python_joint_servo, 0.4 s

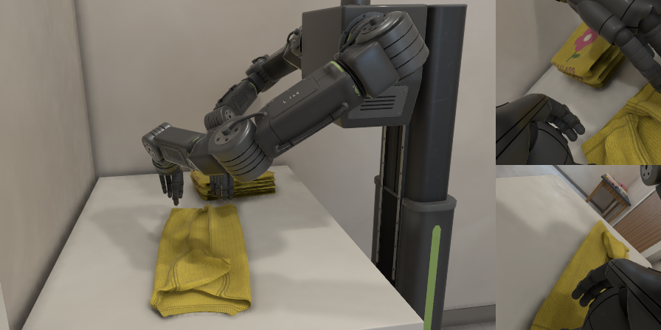R joints 33 72 -71 127 80 -41 -42, 311 -182 59, 0 0 -100, 9 100 0, 35, tips 13 15 105, 17 63 105, 3 63 105, -10 64 102, -23 65 92. L joints 54 -5 -76 63 -105 57 138, 444 -189 53, 0 -1 -100, 14 99 -1, 35, tips 13 -15 104, 17 -63 105, 4 -63 105, -11 -64 102, -23 -65 92. Torso joints 755. Base. Camera 442 948 464, -16 -95 -28, -99 17 -2
right.servo_j([0.584, 1.264, -1.236, 2.212, 1.399, -0.714, -0.735])
right.gripper.move(0.035)
right.move_thumb(0.013, 0.015, 0.105)
right.move_index(0.017, 0.063, 0.105)
right.move_middle(0.003, 0.063, 0.105)
right.move_ring(-0.010, 0.064, 0.102)
right.move_little(-0.023, 0.065, 0.092)
left.servo_j([0.946, -0.081, -1.324, 1.095, -1.831, 1.000, 2.405])
left.gripper.move(0.035)
left.move_thumb(0.013, -0.015, 0.104)
left.move_index(0.017, -0.063, 0.105)
left.move_middle(0.004, -0.063, 0.105)
left.move_ring(-0.011, -0.064, 0.102)
left.move_little(-0.023, -0.065, 0.092)
torso.move(0.755)
base.move(0.000, 0.000, 0.000)

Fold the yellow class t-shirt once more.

right.servo_j([0.567, 1.242, -1.249, 2.181, 1.383, -0.696, -0.749])
right.move_thumb(0.012, 0.015, 0.105)
right.move_index(0.017, 0.064, 0.105)
right.move_little(-0.023, 0.066, 0.092)
left.servo_j([0.951, -0.086, -1.360, 1.062, -1.799, 0.964, 2.384])
left.move_thumb(0.013, -0.015, 0.105)
left.move_ring(-0.011, -0.063, 0.102)
torso.move(0.756)
